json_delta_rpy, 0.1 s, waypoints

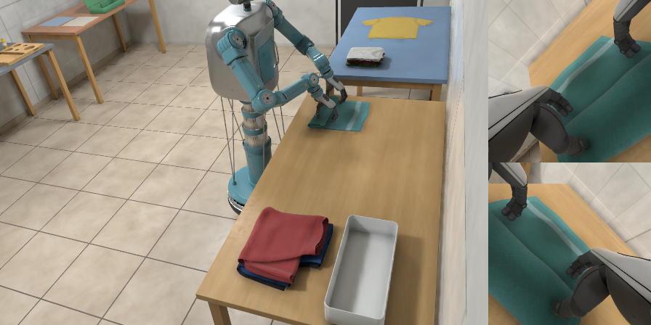R 443 -84 837, -18 0 -98, 98 1 -18, 56, tips 15 11 124, 21 82 125, 4 82 125. L 445 103 835, -17 0 -99, -99 0 17, 56, tips 15 -12 124, 21 -82 125, 4 -82 125. Base. Camera 933 -1927 1971, -39 71 -58, 91 39 -13

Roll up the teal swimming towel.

{"right": {"position": {"x": -1.5, "y": -0.4, "z": 23.0}, "rotation": {"roll": -0.1, "pitch": -4.5, "yaw": 0.0}, "thumb": {"thumb_x": -0.1, "thumb_y": 0.3, "thumb_z": 0.0}, "index": {"index_x": 0.0, "index_y": 0.4, "index_z": -0.5}, "middle": {"middle_x": 0.0, "middle_y": 0.6, "middle_z": 0.0}}, "left": {"position": {"x": -1.1, "y": -0.5, "z": 23.0}, "rotation": {"roll": 0.2, "pitch": -4.4, "yaw": 0.0}, "thumb": {"thumb_x": -0.1, "thumb_y": 0.5, "thumb_z": 0.1}, "index": {"index_x": 0.0, "index_y": 0.0, "index_z": 1.0}, "middle": {"middle_x": 0.3, "middle_y": -0.7, "middle_z": 0.1}}, "base": {"forward": 0.1, "left": 0.6, "turn_left": 0.0}}
